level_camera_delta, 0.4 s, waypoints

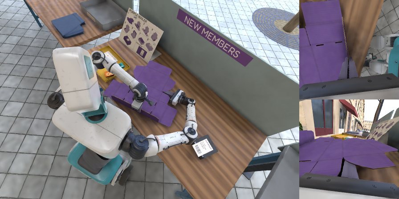R 188 964 647, -79 23 57, 58 0 81, 0. L 17 923 442, 2 100 0, -45 1 -89, 3. Base. Camera 986, 8 86 50, 100 -10 0

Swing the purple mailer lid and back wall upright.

R500500500 L499508499500501503540 B500500500
